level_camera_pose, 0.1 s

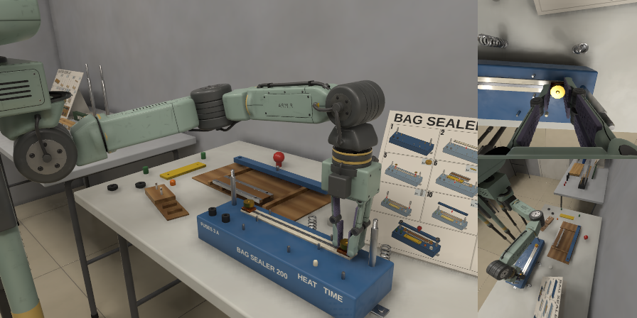R 179 372 598, 0 100 0, 73 0 -68, 22. Base. Camera 462, -1 33 94, 100 4 0
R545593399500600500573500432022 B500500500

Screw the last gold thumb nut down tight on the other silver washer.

R544593399500600500531500405013
